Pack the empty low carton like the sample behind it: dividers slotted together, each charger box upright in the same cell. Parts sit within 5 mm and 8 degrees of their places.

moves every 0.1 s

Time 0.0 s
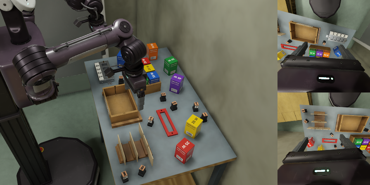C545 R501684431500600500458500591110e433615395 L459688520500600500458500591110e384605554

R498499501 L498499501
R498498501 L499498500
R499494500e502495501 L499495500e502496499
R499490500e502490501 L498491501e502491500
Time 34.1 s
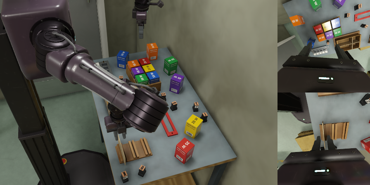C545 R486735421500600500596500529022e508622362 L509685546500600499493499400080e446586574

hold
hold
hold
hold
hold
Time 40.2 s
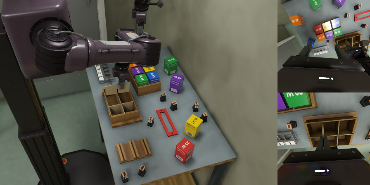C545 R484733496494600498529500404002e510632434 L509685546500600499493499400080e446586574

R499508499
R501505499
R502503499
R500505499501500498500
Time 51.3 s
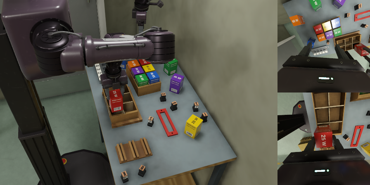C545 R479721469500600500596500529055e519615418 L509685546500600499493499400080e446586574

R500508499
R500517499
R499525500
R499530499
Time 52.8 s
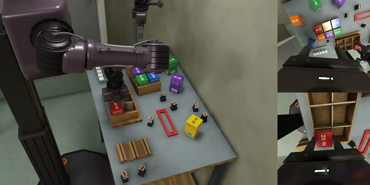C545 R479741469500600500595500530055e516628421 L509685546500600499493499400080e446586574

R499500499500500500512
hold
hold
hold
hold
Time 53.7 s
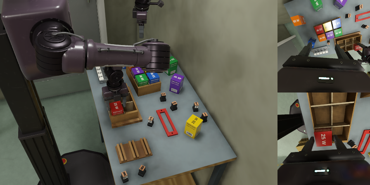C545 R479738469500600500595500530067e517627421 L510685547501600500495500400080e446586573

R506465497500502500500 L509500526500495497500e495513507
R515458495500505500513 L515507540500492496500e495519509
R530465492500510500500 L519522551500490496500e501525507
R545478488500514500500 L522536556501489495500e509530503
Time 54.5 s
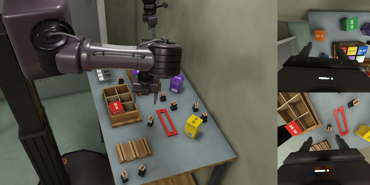C545 R513721461500600500600500494080e521612398 L525712588511599502521500402080e451608575

R559499484500519500500 L506551519
R560499484500519499500 L502544507501499498500
R559499484500519499500 L501529500
R559500483500519500500 L500515498
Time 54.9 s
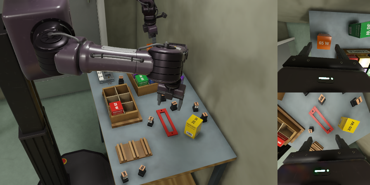C545 R543721454499600500592501462080e520613394 L527731594513599504525500403080e457620571

R559500484500519500500 L499505497
R555499486500518499500
R547499488500515499500 L499499499
R535505490500511499500
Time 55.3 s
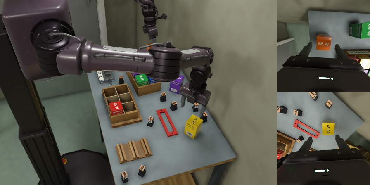C545 R566722448499600500580501440080e521616399 L527733594513599504525500403080e457621571

R519518494500506499500
R507526497500503499500
R501524498
R499515498
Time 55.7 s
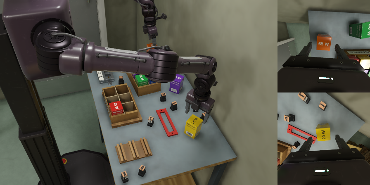C545 R570731447500600500577500436080e520623406 L527733594513599504525500403080e457621571

R498506499
hold
R498500498
hold
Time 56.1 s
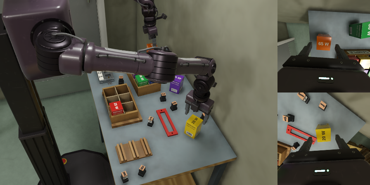C545 R570733447500600500577500437080e520624406 L527732594513599504525500403080e457621571

hold
hold
L498498497
R497498498
hold
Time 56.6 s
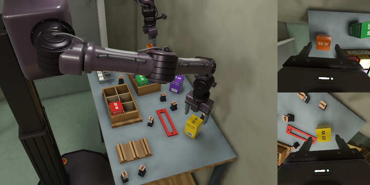C545 R570733447500600500577500437080e520624406 L527732593513599504525500403080e457621571

hold
hold
L499502499
L499506500
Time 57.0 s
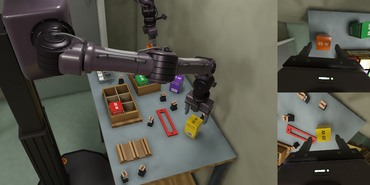C545 R570733447500600500577500437080e520624406 L527733593513599504525500403080e457621570

L499513500
L499519499
L499516498
L499509498500500500474
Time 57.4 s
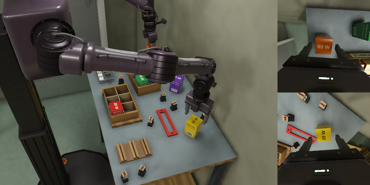C545 R570733447500600500577500437080e520624406 L528741594513599504525500403080e460627567

L498503499
L498501498
hold
hold
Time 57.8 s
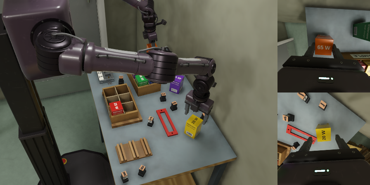C545 R570733447500600500577500437080e520624406 L528742594513599503525500403056e460628567

L498499499
hold
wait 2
L498492499
L498483499
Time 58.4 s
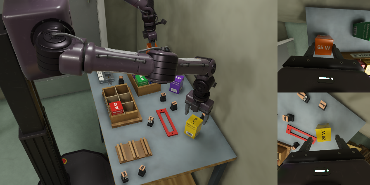C545 R570733447500600500577500437080e520624406 L527740594513599503525500403055e460627567

L499467499
L498453497
R498499498 L497446492
L494450484
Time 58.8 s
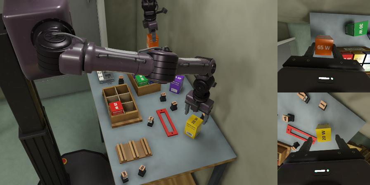C545 R570733447500600500577500437080e520624406 L527720592514599504525500403055e454615574

L491463469e488477509
L487478454e490484505
L484490445500499500500
L483496440
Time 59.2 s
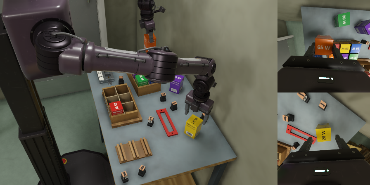C545 R570733447500600500577500437080e520624406 L521712571514599504525501403055e446607578

L482499439500499500500
L483500439
L482500438499499501500
L482499439e518501490
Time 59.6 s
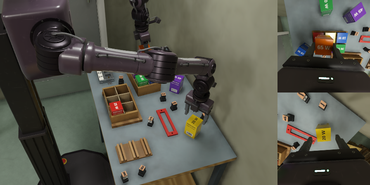C545 R570733447500600500577500437080e520624406 L514712544513599504527500404055e448609577

L483499439500499500500e522501487
L483499439e528503483
L482499439e530505480
L481500439e532507476
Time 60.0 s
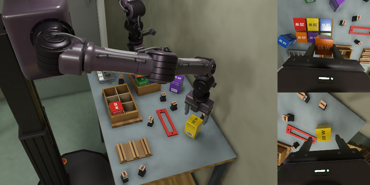C545 R570733447500600500577500437080e520624406 L507712521513599505527501404055e459609570

L483499439499499500500e533507470
L483499439
L482500440500499500500
L482499441500499500500
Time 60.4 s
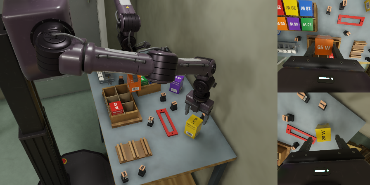C545 R570733447500600500577500437080e520624406 L499713491513599504529500404055e474613556

L484499447e528500453
L486499455500499500500e523494455
L490499471e513498471
L494499486e505501487
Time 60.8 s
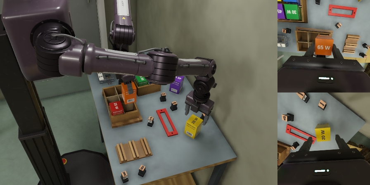C545 R570733446500600500577500437080e520624406 L495712474513599505530501405055e484613538

L497499496e501500495
L499500500
L499504501
L499508501
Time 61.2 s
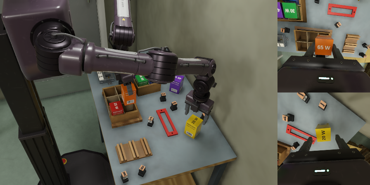C545 R570733447500600500577500437080e520624406 L495714473513599504530500405055e484614536

L499505500
L498501500
hold
hold
hold
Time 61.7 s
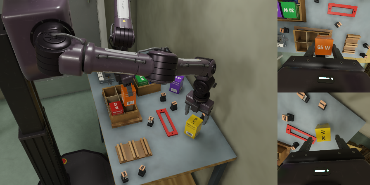C545 R570733447500600500577500437080e520624406 L494715473513599504530500405055e484615536

hold
L499499501
L499500502
hold
hold
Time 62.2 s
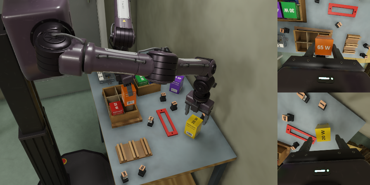C545 R570733447500600500577500437080e520624406 L495715474513599505530500405055e484615536

hold
L499502501
L499506501
L499515501
L499523501
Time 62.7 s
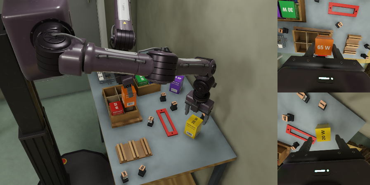C545 R570733447500600500577500437080e520624406 L495719474513599505530500405055e484617536

L498528501
L499530501
L499530501
L498528501499500500500
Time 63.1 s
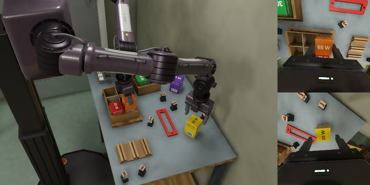C545 R570733447500600500577500437080e520624406 L495732474513599505530501405055e483625534

L498522500
L499516500
L499509500
L498504501
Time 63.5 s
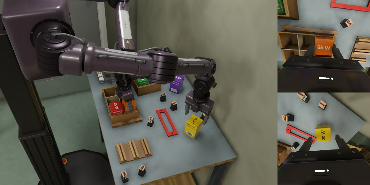C545 R570733447500600500577500437080e520624406 L495740474513599504530500405055e483630533

hold
L499500500
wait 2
L499500501500500500512
hold
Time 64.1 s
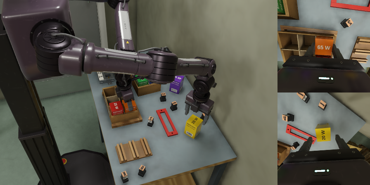C545 R570733447500600500577500437080e520624406 L495741474513599504530500405055e483630533

hold
hold
hold
hold
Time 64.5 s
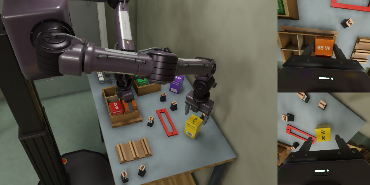C545 R570733447500600500577500437080e520624406 L495741474513599504530500405067e483630533

L498496500
L498490500
L501477501500501500500e503484504
L506462505500502500500e503472509
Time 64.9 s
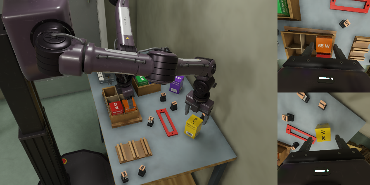C545 R570733447500600500577500437080e520624406 L495736474513599504529500404067e483627534

L516458512500505499513
L528467521500510498500
L538481529501515497500
L546492535501517497500
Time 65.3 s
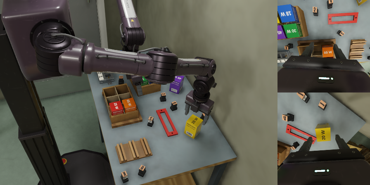C545 R570733447500600500577500437080e520624406 L509722485517599502511500401070e481614543

L549498537500517497500
L550499537500518497500
L549499537500518496500e496492508
L549498536499518496500e497498506
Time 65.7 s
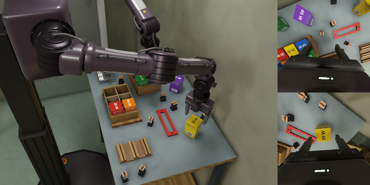C545 R570733447500600500577500437080e520624406 L532721502521598497484500401080e478609549

L549498536499519496500e497508505
L548499536499518496500
L543500533499516497500
L536500527500514497500
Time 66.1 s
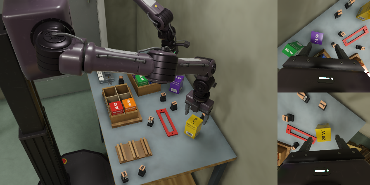C545 R570733447500600500577500437080e520624406 L551721515523597490462499408080e478612550

L525506518500510498500e506517487
L512519509500506499500e505527487
L503526503e505525485
L500521500
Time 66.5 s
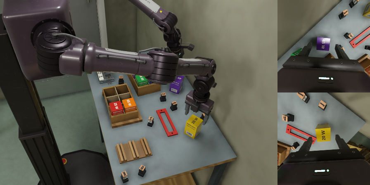C545 R570733447500600500577500437080e520624406 L559730521524596487452500412080e480620545

L499512500
L497505500
hold
L498499500
hold
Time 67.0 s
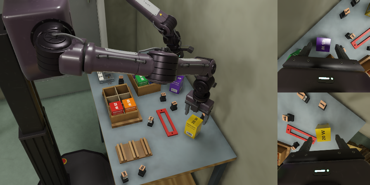C545 R570733447500600500577500437080e520624406 L559732521524596487453500412080e480622544

L498501500
L498505501499501499500
L498511501
L498518501500501500500e501521488
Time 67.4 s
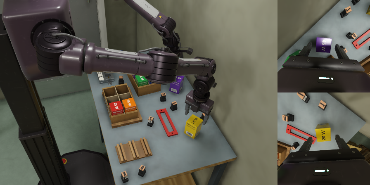C545 R570733447500600500577500437080e520624406 L559736521524596486452500412080e480624544

L499518499e501523485
L498513499
L498507500500500499474
L498504500
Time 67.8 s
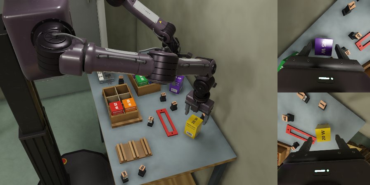C545 R570733447500600500577500437080e520624406 L559742521524596486451500413080e479630541

hold
L498499500
hold
L498499500
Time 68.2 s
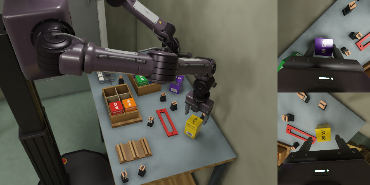C545 R570733447500600500577500437080e520624406 L559742521525596486451500413056e479631540

hold
L498499500500500500497
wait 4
L497499499
hold
hold
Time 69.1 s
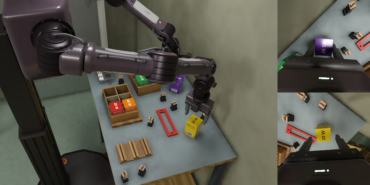C545 R570733447500600500577500437080e520624406 L559742521525596486451500413055e479631541

L498492500
L498482500
L498465500
L496452499500498500500
